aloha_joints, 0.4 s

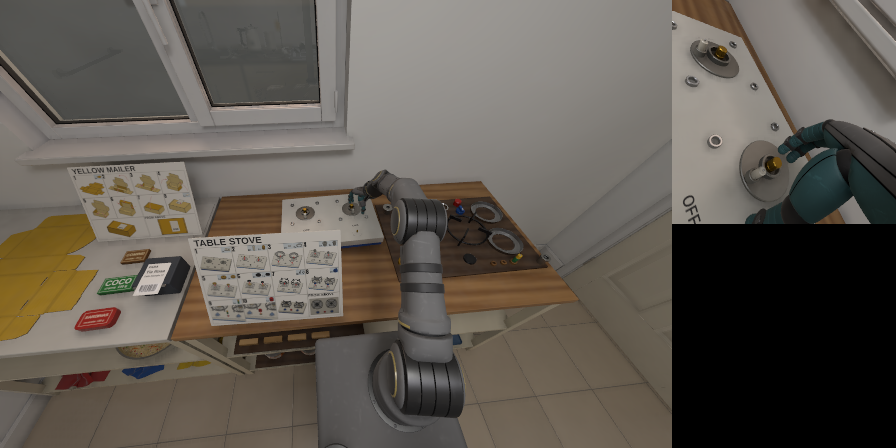R joints 9 54 3 67 36 32 -61, 661 1 118, 1 1 -100, 89 46 2, 65, tips 13 1 104, 20 78 106, 6 78 106. Torso joints 584. Base. Head -6 49. Camera 18 151 754, 66 -7 -75, -10 -100 0
[0.154, 0.935, 0.057, 1.174, 0.623, 0.561, -1.061, 0.80, 0.013, 0.001, 0.104, 0.020, 0.078, 0.106, 0.006, 0.078, 0.106, 0.584, 0.000, 0.000, 0.000, -0.099, 0.851]

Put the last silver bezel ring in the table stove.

[0.134, 1.080, -0.143, 0.919, 0.601, 0.576, -0.714, 0.81, 0.013, 0.001, 0.104, 0.020, 0.078, 0.106, 0.006, 0.078, 0.106, 0.584, 0.000, 0.000, 0.000, -0.100, 0.850]
